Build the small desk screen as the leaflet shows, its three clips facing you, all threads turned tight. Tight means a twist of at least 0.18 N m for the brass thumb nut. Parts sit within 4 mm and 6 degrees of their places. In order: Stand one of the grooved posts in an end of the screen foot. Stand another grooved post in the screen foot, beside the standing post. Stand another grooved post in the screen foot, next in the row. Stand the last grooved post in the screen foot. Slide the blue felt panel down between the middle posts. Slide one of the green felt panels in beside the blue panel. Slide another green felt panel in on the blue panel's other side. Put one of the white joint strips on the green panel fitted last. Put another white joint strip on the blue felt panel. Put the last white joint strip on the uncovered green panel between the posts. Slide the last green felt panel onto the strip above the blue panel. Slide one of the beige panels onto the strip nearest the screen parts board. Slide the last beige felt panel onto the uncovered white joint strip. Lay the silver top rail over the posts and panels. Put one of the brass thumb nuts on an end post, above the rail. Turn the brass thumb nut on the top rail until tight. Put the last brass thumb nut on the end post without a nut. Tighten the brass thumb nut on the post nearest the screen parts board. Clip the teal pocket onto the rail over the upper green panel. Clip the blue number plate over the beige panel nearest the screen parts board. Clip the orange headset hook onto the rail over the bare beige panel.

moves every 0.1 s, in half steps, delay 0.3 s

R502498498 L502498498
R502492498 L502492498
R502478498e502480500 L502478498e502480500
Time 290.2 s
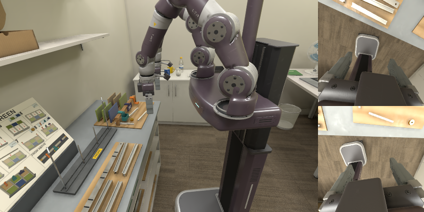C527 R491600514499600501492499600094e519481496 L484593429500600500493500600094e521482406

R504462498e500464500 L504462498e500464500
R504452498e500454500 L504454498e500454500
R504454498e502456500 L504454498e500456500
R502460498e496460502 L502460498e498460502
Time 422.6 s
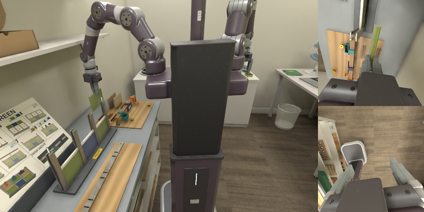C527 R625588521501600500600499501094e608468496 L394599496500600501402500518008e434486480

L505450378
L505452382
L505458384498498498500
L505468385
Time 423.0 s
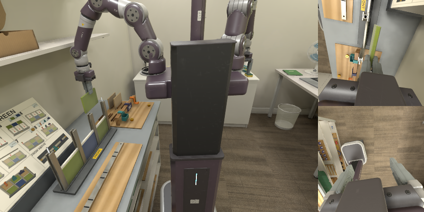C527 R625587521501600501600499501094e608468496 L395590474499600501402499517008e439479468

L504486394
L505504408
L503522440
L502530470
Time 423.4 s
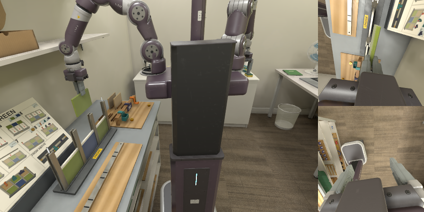C527 R625587521501600501600499501094e608468496 L396581450500600501401500516008e443474456

L501520490
L500506498
hold
hold
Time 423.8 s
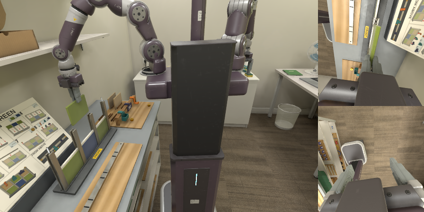C527 R625587521501600501600499501094e608468496 L397586436500600501401500516008e441477449

L502498500
hold
L502498502
hold
hold
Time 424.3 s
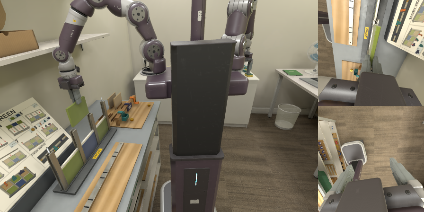C527 R625587521501600501600499501094e608468496 L396586436500600500401500516008e441477449

hold
L502508500
L502520502
L500536502
L500552500
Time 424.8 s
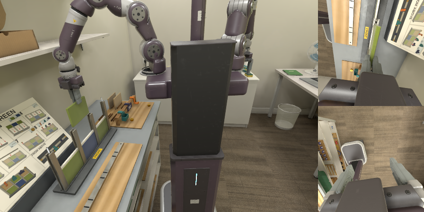C527 R625587521501600501600499501094e608468496 L397586437500600500401500516008e441477449

L502572500
L502586500
L502586500
L500570500500500502500
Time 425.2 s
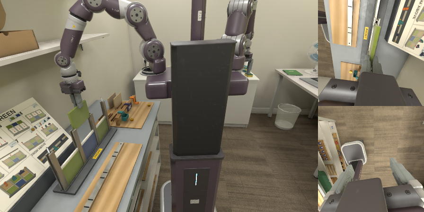C527 R625587521501600501600499501094e608468496 L396594437500600500401500516008e437482448

L502548500
L502526500
L502510500
hold
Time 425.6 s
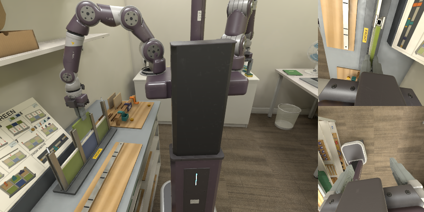C527 R625587521501600501600499501094e608468496 L396612437500600501401500516008e429495445

hold
hold
L502506502500500500512
hold
